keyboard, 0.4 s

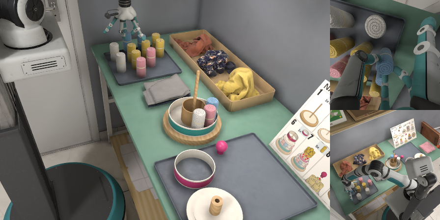R -176 670 1392, 0 100 0, 31 0 95, 42, tips 0 -29 146, 107 -35 134, 17 24 146, -17 24 146, -107 -35 135. Base. Camera 1574, 2 65 76, 100 -3 0

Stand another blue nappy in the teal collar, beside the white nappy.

> d8 r79 s20 x17 index -5 2 4 middle 0 -1 -1 ring 1 -1 -1 little 4 1 4
